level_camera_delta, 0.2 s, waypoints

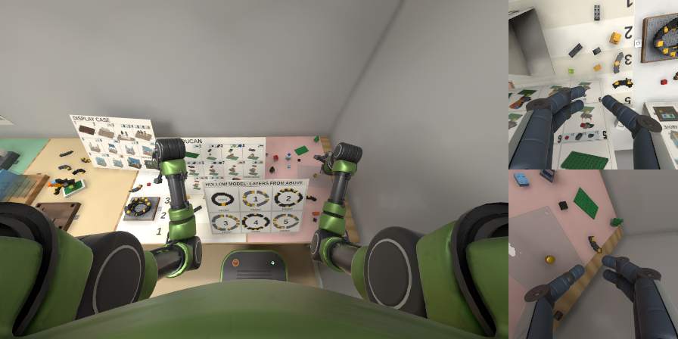R 366 725 479, 20 73 66, 40 -67 63, 26, tips 0 -22 146, 12 21 147, -12 21 147. L -340 662 351, 0 100 -1, -98 1 21, 25, tips 0 22 146, 12 -20 147, -12 -21 147. Base. Head 0 59. Camera 854, 0 86 51, 100 0 0

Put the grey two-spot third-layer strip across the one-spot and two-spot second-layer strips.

R506506523498536533501t500501500i500500500m500500500 L500500500500500500501t500501500i500499500m500500500 B500500500
